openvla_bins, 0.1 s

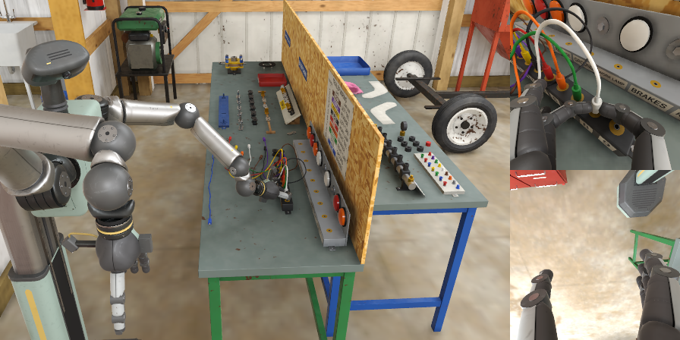R -238 230 854, -1 87 50, -6 -49 87, 126, tips 0 -75 145, 23 74 147, 0 74 147, -23 74 147. L 129 91 1884, 70 12 70, 62 39 -68, 7, tips 0 14 129, 23 -78 145, 0 -11 132, -23 -77 145. Base. Camera 1057, 0 -87 -49

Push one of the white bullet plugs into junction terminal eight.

128 128 128 128 128 128 255 128 128 128 128 128 128 128 128 128 128 128 128 128 129 129 128 128 128 0 128 128 128 128 128 128 128 128 128 128 128 128 128 128 128
